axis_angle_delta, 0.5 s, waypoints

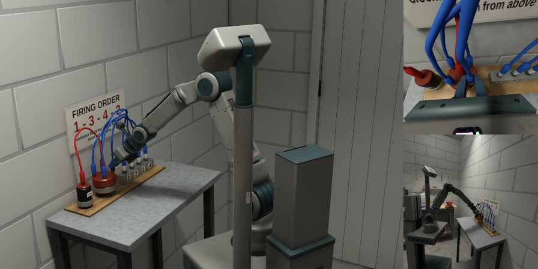R 615 271 132, 62 35 -70, 51 -86 1, 17. Base. Camera -1043 820 850, 82 -47 -33, -50 -87 -2

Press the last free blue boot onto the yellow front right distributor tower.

position: 0.0 0.0 -2.2; rotation: -0.39 0.92 -0.05 2.0; gripper: 0.0
base: 0.0 0.0 0.0
